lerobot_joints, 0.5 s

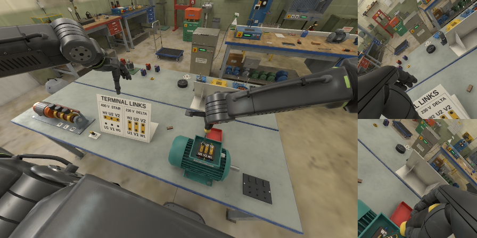R joints 118 14 -119 118 68 -66 109, 451 16 409, -4 0 -100, 100 3 -4, 20, tips 13 22 103, 18 51 105, 4 58 104, -11 51 101, -23 53 92. L joints 8 109 4 125 84 -64 53, 443 370 528, 0 0 -100, -98 -21 0, 81, tips 13 10 103, 18 -89 104, 3 -90 105, -11 -90 102, -24 -88 86. Torso joints 937. Base. Camera 126 28 802, 61 21 -77, 33 -94 0
{"right_j1.pos": 118.3, "right_j2.pos": 13.7, "right_j3.pos": -118.6, "right_j4.pos": 118.4, "right_j5.pos": 68.2, "right_j6.pos": -66.3, "right_j7.pos": 109.4, "right_grip.pos": 24, "right_thumb_x.pos": 13.1, "right_thumb_y.pos": 22.2, "right_thumb_z.pos": 103.5, "right_index_x.pos": 17.7, "right_index_y.pos": 50.6, "right_index_z.pos": 104.5, "right_middle_x.pos": 3.6, "right_middle_y.pos": 58.5, "right_middle_z.pos": 103.8, "right_ring_x.pos": -10.7, "right_ring_y.pos": 50.9, "right_ring_z.pos": 101.3, "right_little_x.pos": -22.8, "right_little_y.pos": 53.4, "right_little_z.pos": 92.0, "left_j1.pos": 7.6, "left_j2.pos": 109.5, "left_j3.pos": 3.7, "left_j4.pos": 124.7, "left_j5.pos": 83.6, "left_j6.pos": -63.6, "left_j7.pos": 53.0, "left_grip.pos": 100, "left_thumb_x.pos": 12.6, "left_thumb_y.pos": 10.4, "left_thumb_z.pos": 103.3, "left_index_x.pos": 17.7, "left_index_y.pos": -89.0, "left_index_z.pos": 104.3, "left_middle_x.pos": 3.4, "left_middle_y.pos": -89.5, "left_middle_z.pos": 105.3, "left_ring_x.pos": -10.5, "left_ring_y.pos": -90.1, "left_ring_z.pos": 102.1, "left_little_x.pos": -23.7, "left_little_y.pos": -87.9, "left_little_z.pos": 85.7, "t1.pos": 936.5, "forward.pos": 0.0, "left.pos": 0.0, "turn_left.pos": 0.0}

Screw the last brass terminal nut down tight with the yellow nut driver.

{"right_j1.pos": 118.5, "right_j2.pos": 26.7, "right_j3.pos": -123.3, "right_j4.pos": 116.1, "right_j5.pos": 88.7, "right_j6.pos": -29.8, "right_j7.pos": 27.5, "right_grip.pos": 6, "right_thumb_x.pos": 12.4, "right_thumb_y.pos": 45.3, "right_thumb_z.pos": 94.7, "right_index_x.pos": 17.0, "right_index_y.pos": 39.4, "right_index_z.pos": 100.3, "right_middle_x.pos": 3.9, "right_middle_y.pos": 48.7, "right_middle_z.pos": 100.2, "right_ring_x.pos": -9.8, "right_ring_y.pos": 47.1, "right_ring_z.pos": 99.9, "right_little_x.pos": -22.8, "right_little_y.pos": 53.0, "right_little_z.pos": 92.0, "left_j1.pos": 7.8, "left_j2.pos": 109.3, "left_j3.pos": 3.4, "left_j4.pos": 124.5, "left_j5.pos": 83.6, "left_j6.pos": -63.6, "left_j7.pos": 52.8, "left_grip.pos": 100, "left_thumb_x.pos": 12.6, "left_thumb_y.pos": 10.4, "left_thumb_z.pos": 103.3, "left_index_x.pos": 17.7, "left_index_y.pos": -89.0, "left_index_z.pos": 104.3, "left_middle_x.pos": 3.4, "left_middle_y.pos": -89.5, "left_middle_z.pos": 105.2, "left_ring_x.pos": -10.6, "left_ring_y.pos": -90.1, "left_ring_z.pos": 102.1, "left_little_x.pos": -23.7, "left_little_y.pos": -87.9, "left_little_z.pos": 85.7, "t1.pos": 936.4, "forward.pos": -0.1, "left.pos": 0.0, "turn_left.pos": 0.0}
